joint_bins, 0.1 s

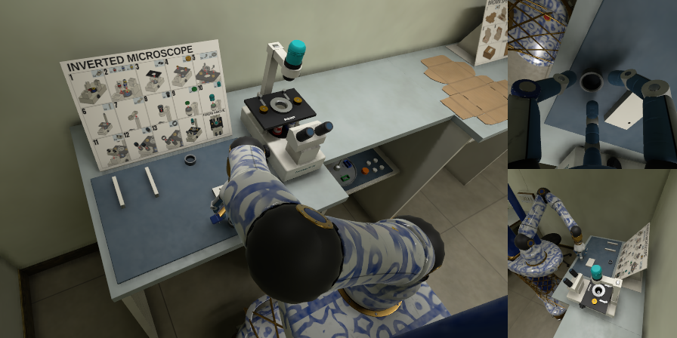R joints -92 55 -72 131 71 56 -28, 346 189 40, 0 1 -100, 100 1 0, 46, tips 0 -31 147, 27 15 147, -27 15 147. Torso joints 578. Base. Camera 11 409 754, 50 -37 -78, -44 -89 14

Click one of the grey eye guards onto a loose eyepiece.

129 129 130 128 130 127 127 83 128 128 128 128 128 128 128 128 128 128 128 128 128
